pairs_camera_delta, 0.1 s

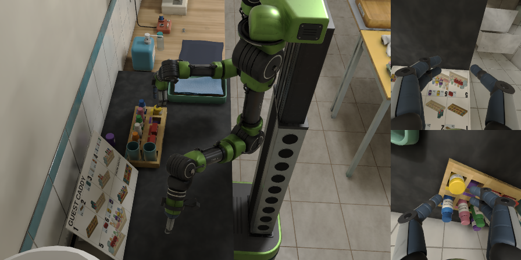R -181 -141 1890, -19 74 65, 42 66 -62, 52, tips 0 -35 145, 12 34 147, -12 34 147. L -92 315 1370, -19 65 74, -6 74 -67, 55, tips 0 37 145, 12 -35 147, -12 -35 147. Base. Camera 1416, 2 -67 -74

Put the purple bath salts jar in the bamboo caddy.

R: position x=+5 y=-21 z=-5 rotation rx=+0.3 ry=+0.0 rz=+0.0 grip=+1 thumb thumb_x=+0 thumb_y=-1 thumb_z=+0 index index_x=+0 index_y=+1 index_z=+0 middle middle_x=+0 middle_y=+1 middle_z=+0 | L: position x=-3 y=-21 z=+18 rotation rx=+0.0 ry=+0.1 rz=-0.2 grip=+1 thumb thumb_x=+0 thumb_y=+0 thumb_z=+0 index index_x=+0 index_y=+0 index_z=+0 middle middle_x=+0 middle_y=+0 middle_z=+0 | base forward=+0 left=+0 turn_left=+0.0
